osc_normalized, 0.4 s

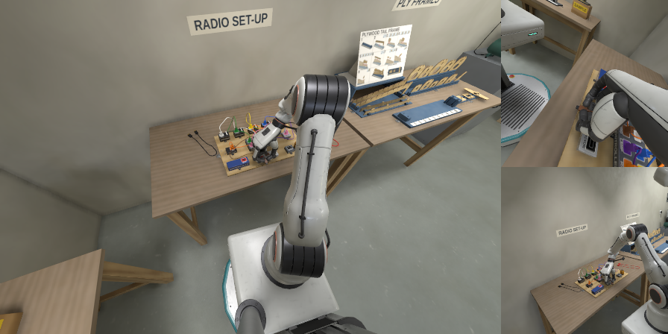R 513 -71 20, -22 -3 -98, -10 99 -1, 0, tips 25 52 154, 26 81 156, 9 64 89, -15 61 79, -31 60 72. Base. Camera 12 138 715, 57 -14 -81, -25 -97 0

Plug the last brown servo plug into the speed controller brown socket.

[0.014, 0.004, -0.040, 0.000, 0.000, 0.000, 1.00, 0.000, 0.000, 0.000, -0.001, 0.008, 0.005, 0.000, 0.000, 0.000, 0.000, 0.000, 0.000, 0.000, 0.000, 0.000, 0.000, 0.000, 0.000]
